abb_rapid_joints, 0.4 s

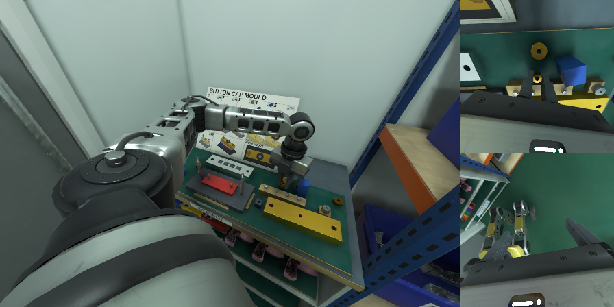R joints 151 89 -106 143 -52 114 -118, 200 -299 1053, 0 0 -100, 0 -100 0, 110. L joints 82 61 -87 104 85 -87 58, 434 290 868, 0 0 -100, 26 -97 0, 16. Torso joints 360. Base. Head 58 35. Camera 87 75 1250, 43 69 -58, 85 -53 0
T_ROB_R: MoveAbsJ [150.7,89.3,-106.1,143.0,-51.5,114.4,-117.8], vmax, fine, tool0;
T_ROB_R: g_MoveTo 110.0;
T_ROB_L: MoveAbsJ [81.8,61.1,-86.7,104.5,85.0,-87.1,58.4], vmax, fine, tool0;
T_ROB_L: g_MoveTo 16.5;
Set_torso [360.4];
Set_base [0.0,0.0,0.0];
Set_head [58.1,35.3];

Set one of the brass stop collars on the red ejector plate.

T_ROB_R: MoveAbsJ [150.7,89.3,-106.1,143.0,-51.4,114.4,-117.7], vmax, fine, tool0;
T_ROB_L: MoveAbsJ [90.4,69.1,-79.2,112.9,94.4,-100.3,44.8], vmax, fine, tool0;
T_ROB_L: g_MoveTo 0.0;
Set_head [57.9,35.3];
